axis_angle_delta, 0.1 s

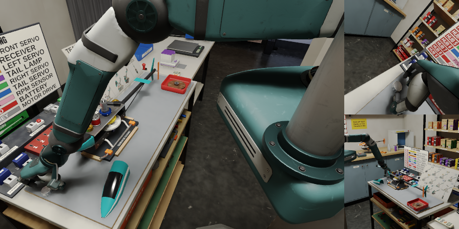R 206 640 34, 0 0 -100, 24 97 0, 30, tips 16 15 107, 16 78 108, 6 43 74. Base. Camera -188 359 604, 76 -17 -63, -18 -98 5

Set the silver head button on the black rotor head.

position: -0.1 0.0 -0.6; rotation: 0.76 0.61 -0.24 0.1; gripper: 2.5; thumb: 0.0 0.5 -0.1; index: 0.0 -0.4 0.0; middle: 0.0 0.0 0.0
base: 0.0 0.0 0.0
